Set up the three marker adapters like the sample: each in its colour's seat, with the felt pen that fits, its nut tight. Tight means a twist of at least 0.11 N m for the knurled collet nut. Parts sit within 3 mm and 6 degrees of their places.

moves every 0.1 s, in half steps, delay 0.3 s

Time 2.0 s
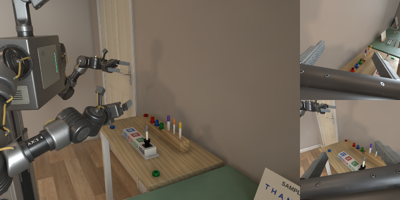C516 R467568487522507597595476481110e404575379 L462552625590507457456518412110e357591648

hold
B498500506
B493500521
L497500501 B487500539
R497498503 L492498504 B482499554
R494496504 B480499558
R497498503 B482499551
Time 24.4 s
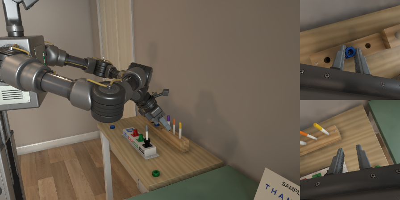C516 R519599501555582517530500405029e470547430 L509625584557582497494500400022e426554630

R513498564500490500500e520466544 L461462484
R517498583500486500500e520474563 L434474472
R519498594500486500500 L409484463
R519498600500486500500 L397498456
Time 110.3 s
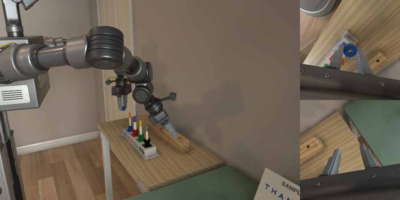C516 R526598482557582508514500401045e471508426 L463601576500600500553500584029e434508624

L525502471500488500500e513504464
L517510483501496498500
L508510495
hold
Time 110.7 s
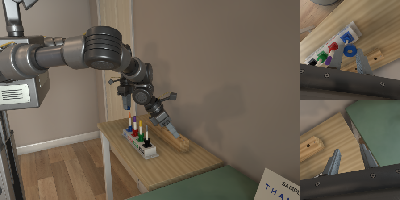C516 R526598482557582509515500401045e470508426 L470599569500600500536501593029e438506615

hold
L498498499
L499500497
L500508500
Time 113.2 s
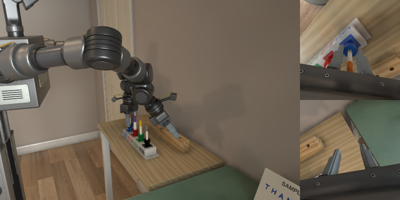C516 R526598482557582509515500401045e471508425 L472623568500600500554500584029e440522611

L498502499500616500500
L498500499500614500500e502488488
L498500499502614501500e501500496
L498502499500616500500
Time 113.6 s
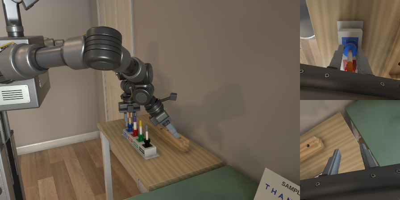C516 R526598482557582509515500401045e471508425 L472623568500600499600500504029e441515607

L498502499500616500500e500502500
L498500499500616500500e500506500
L498500499500616500500e500504500
L500502500500616500500e500500500
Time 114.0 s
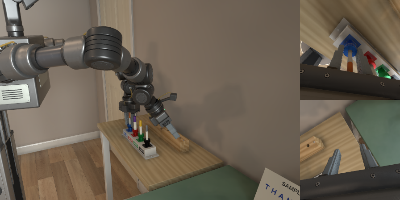C516 R526598482557582509515500401045e471508426 L472623568500600500577500437029e441515606

L500502500500614500500e501500498
L500500500500614500500e500498500
L500500500500616500500e500502500
L500500500500616500500e500502500
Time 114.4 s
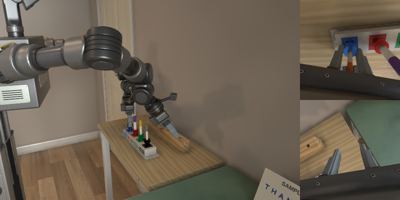C516 R526598482557582509515500401045e470508425 L471623568500600500505500400029e441515606

L500500500498616499500e499498502
L500500500498616499500e499504504
L500500500500616500500e499502502
L500500500500616500500e500500500
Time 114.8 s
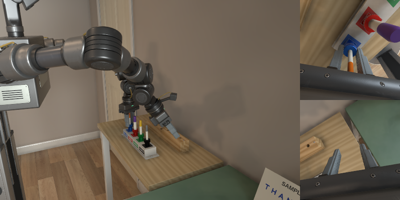C516 R526598482557582509515500401045e470508425 L471623568500600501429501430029e441515606

L500500500500616500500e501500498
L500500500500616500500e501502498
L500500500500606500500
L500500500500568500500
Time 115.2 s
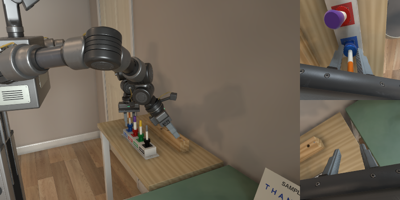C516 R526598482557582509515500401045e470508425 L472623568501600500400500506029e441515606

hold
hold
L500500500500500500500
hold
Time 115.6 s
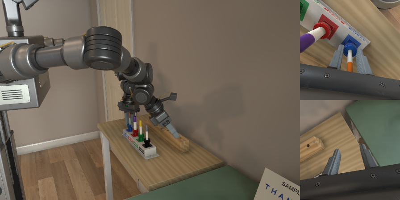C516 R526598482557582509515500401045e471508425 L472623568501600500422500563029e441513605

L500500500500500500508
hold
hold
hold
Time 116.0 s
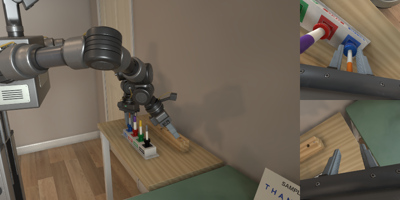C516 R526598482557582509515500401045e471508425 L472623568500600500422500563029e441513605

L499500502500492500500
L499500502500454500500
L500500500500412500500
L500500500500390500500
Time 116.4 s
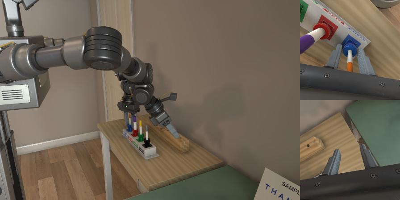C516 R526598482557582509515500401045e470508425 L472623568500600500422500562037e441513605

L500500500500386500500
L499500502500384500500
L498500499500384500500
L498500499500384500500
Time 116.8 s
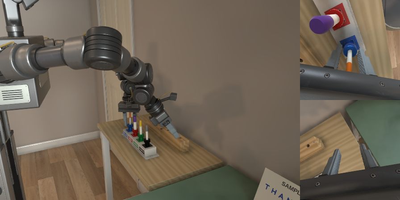C516 R526598482557582509515500401045e470508425 L472623568500600500400500505037e441517607

L500500500500386500500
L500500500500386500500
L500500500500384500500e498520506
L499500502500384500500
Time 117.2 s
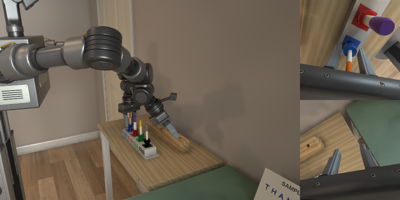C516 R526598482557582509515500401045e470508425 L472623568500600500438500422037e440525612

L500500500500384500500e499510502
L498500499500384500500
L500498500500386500500e503500497
L499500502500384500500e503502499
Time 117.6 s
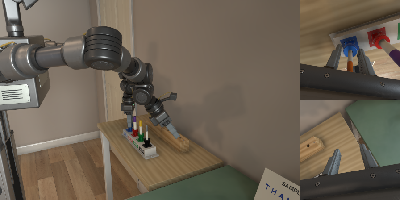C516 R526598482557582509515500401045e471508425 L472623568500600500517500401037e439529613

L500498500500384500500e503496497
L498500499500384500500e500502500
L500498500500386500500e504494495
L500500500500384500500
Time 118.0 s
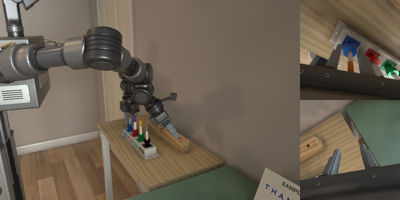C516 R526598482557582509515500401045e471508425 L472623568500600500578500438037e439530613

L500500500500384500500e500500500
L500500500500384500500e500502500
L500498500500384500500e501492498
L498500499499386502500
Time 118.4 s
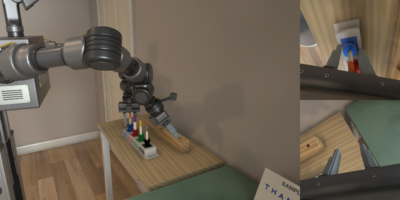C516 R526598482557582509515500401045e470508425 L472623568500600500599500516037e439530613

L498500499500392500500e501494498
L499502502500432500500
L502498501500472500500
hold
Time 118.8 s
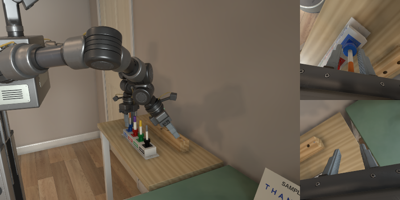C516 R526598482557582509515500401045e471508425 L471623568500600500547500588037e439530613

L498498499500500500490
hold
L500500500
hold
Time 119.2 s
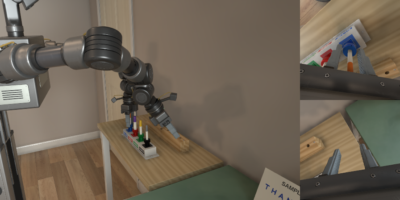C516 R526598482557582509515500401045e471508425 L472623568500600500535500594031e439529613

L500500500500508500500
L500500500500546500496
L500500500500590500500e505478491
L500500500500610500500
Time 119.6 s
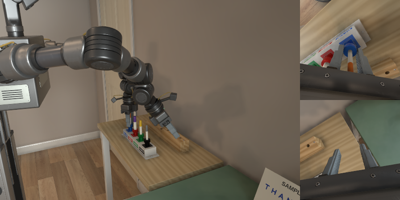C516 R526598482557582509515500401045e471508425 L472623568500600500536500593029e439529613

Re500498500 L500502500500616500500e504468489
L500502500500616500500
L500502500500616500500
L500502500500616500500
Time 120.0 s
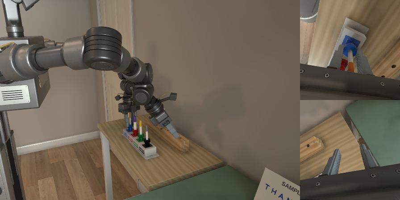C516 R526598482557582509515500401045e470509425 L472623568500600500584500554029e440526612

L499502502500616500500e504466484
L499502502500614500500
L499502502500616500500e502480488
L499502502500616500500
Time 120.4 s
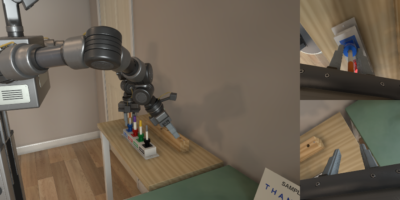C516 R526598482557582509515500401045e471508426 L472623568500600500596500474029e441520609

L499502502500616500500e500500500
L499502502500614500500
L499502502500616500500e500502500
L500502500500616500500e500508506
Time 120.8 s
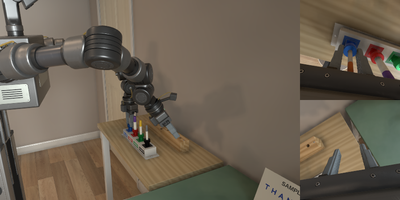C516 R526598482557582509515500401045e471508426 L472623568500600500545500411029e441515606

L499502502500614500500e500506506
L499502502500616500500e500500500
L499502502500616500500e499498502
L499502502500616500500e500500500
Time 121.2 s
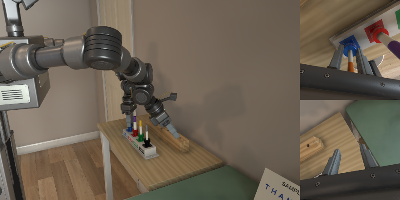C516 R526598482557582509515500401045e471508426 L472623568500600500464500407029e441515606

L499502502500616500500e500502500
L500502500500616500500e501500498
L500502500500616500500e500498500
L500502500500616500500
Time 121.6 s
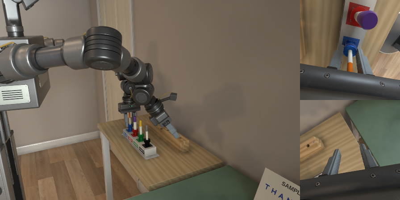C516 R526598482557582509515500401045e470508425 L472623568500600500407500465029e441515606

L499502502500608500500
L499502502500568500500
L499502502500526500500
hold
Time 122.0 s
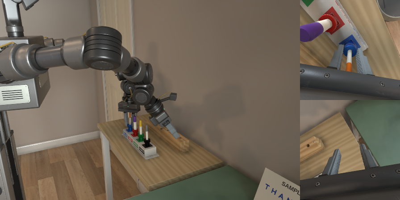C516 R526598482557582509515500401045e470508426 L472623568500600500411500545029e441514605

hold
hold
L499502502502500501510
L499502502502500501508
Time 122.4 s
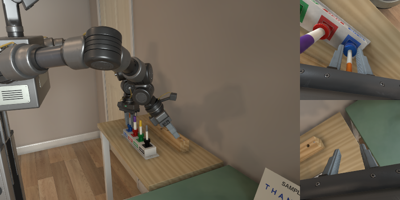C516 R526598482557582509515500401045e470508426 L472623568500600499422501563029e441512604

hold
L500500500
L500498500500492500500
L501498498500452500500
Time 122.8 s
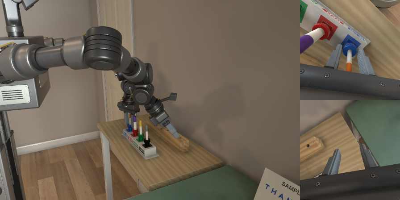C516 R526598482557582509515500401045e470508425 L472623568500600500423500563037e442512604

L500500500500410500500
L500500500500388500500
L501500503500386500500
L500500500500384500500
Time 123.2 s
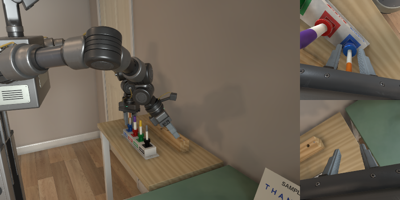C516 R526598482557582509515500401045e470508426 L471623568500600500406500535037e441515605

L498500499501384498500
L499500497501384498500
L500500500500386500500
L501500503500384500500
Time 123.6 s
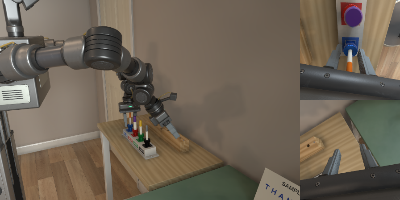C516 R526598482557582509515500401045e470508425 L472623568500600500407500463037e441519609

L499500502500384500500
L498500499500384500500
L500498500500384500500e499520504
L500500500500384500500e500504500
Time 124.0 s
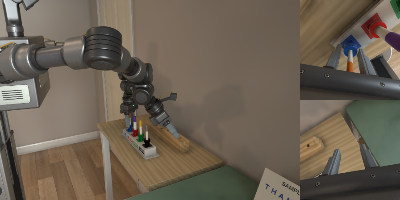C516 R526598482557582509515500401045e470508425 L472623568500600500465500406037e440526612

L500500500500386500500
L498500499500386500500e500498500
L498500499500384500500
L501498498500384500500e501496498
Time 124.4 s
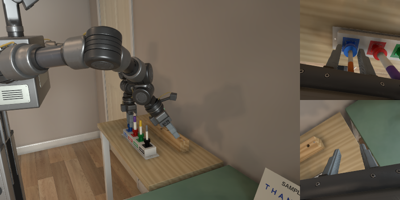C516 R526598482557582509515500401045e470508426 L472623568500600500546500411037e439530613

L500500500500384500500e500502500
L500498500500386500500e500494500
L497500501499384502500e499502502
L500500500500384500500e501496498
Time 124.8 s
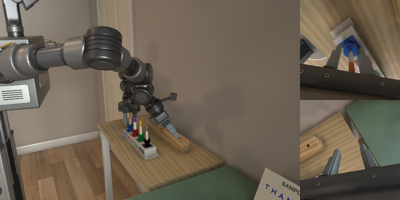C516 R526598482557582509515500401045e470508426 L472623568500600500599500485037e439530613

L500500500500386500500
L501498498500384500500e501498498
L500500500500392500500
L500500500500430500500e500500500
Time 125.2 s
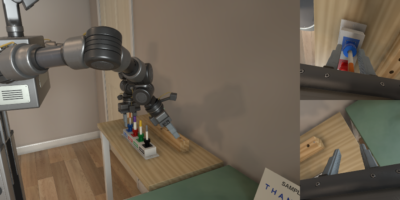C516 R526598482557582509515500401045e470508426 L472623568500600500584500555037e439530613

hold
hold
L500498500500500500489
hold
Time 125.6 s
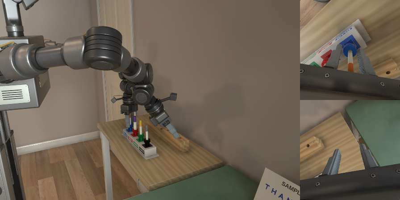C516 R526598482557582509515500401045e471508426 L472623568500600500536500593037e439531613

hold
hold
L500500500500508500500
L500500500500548500500
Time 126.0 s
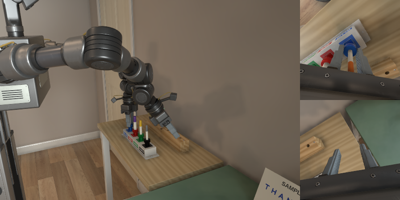C516 R526598482557582509515500401045e471508426 L472623568500600500535500594028e439531613

L500500500500590500500
L500500500500612500500
L500502500500614500500e504470489
L500502500500616500500
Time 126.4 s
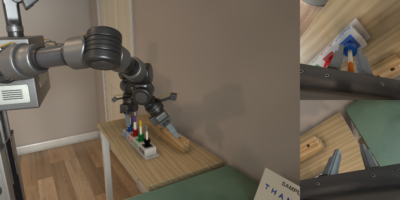C516 R526598482557582509515500401045e471508426 L472623568500600500556500583029e439530613

L499502502500616500500
L499502502500614500500
L499502502500616500500e504468484
L499502502500616500500
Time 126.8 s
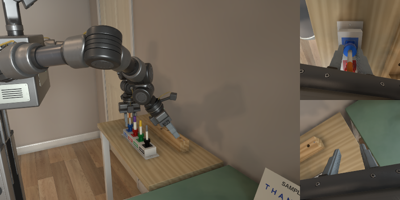C516 R526598482557582509515500401045e471508426 L472623568500600500599500515029e440524611

L499502502500616500500
L499502502500616500500
L499502502500616500500e502486488
L499502502503614499500e501500498
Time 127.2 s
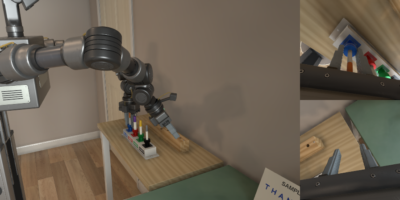C516 R526598482557582509515500401045e470508425 L472623568500600500577500437029e441518608

L499502502501616498500e500502500
L499500502500614500500e500502500
L499502502500616500500e500502500
L500502500500616500500e501500498
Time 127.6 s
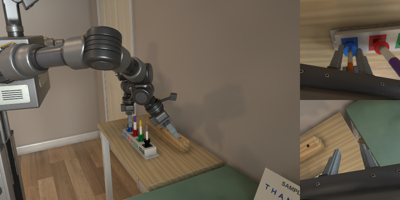C516 R526598482557582509515500401045e470508425 L472623568500600500505500400029e441515606

L499502502500616500500e500500500
L500502500500614500500e501500498
L499502502500614500500e500502500
L499502502500616500500e500506500
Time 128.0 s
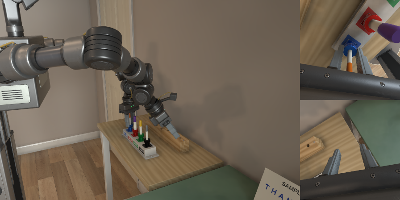C516 R526598482557582509515500401045e470508426 L472623568500600500429500430029e441515606

L499502502500616500500e500502500
L500502500500614500500e501502498
L500502500500608500500
L499500502500570500500
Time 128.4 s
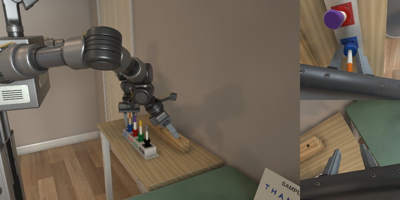C516 R526598482557582509515500401045e470508426 L472623568500600500400500506029e441515606

hold
hold
hold
hold
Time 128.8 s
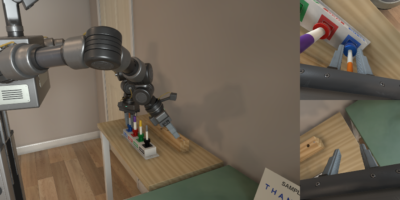C516 R526598482557582509515500401045e471508426 L472623568500600500422500563029e441514605

hold
hold
hold
hold
